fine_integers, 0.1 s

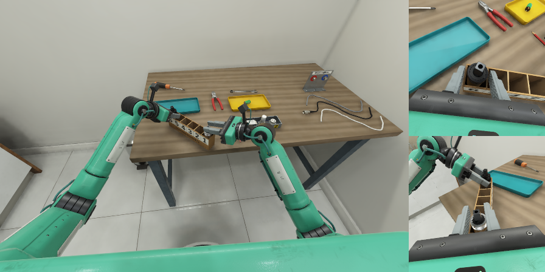R 579 -50 119, 49 83 -26, 86 -51 -1, 28. L 716 105 76, 57 -51 -64, -67 -74 0, 47. Camera 133 -5 572, 66 -4 -75, -6 -100 0
57920,-4994,11886,-18310,-10361,-13962,2753,71590,10460,7648,24304,-9386,11312,4717

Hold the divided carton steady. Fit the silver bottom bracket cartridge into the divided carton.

57819,-4976,11892,-18312,-10360,-13965,0,71597,10461,7640,24310,-9389,11312,3678
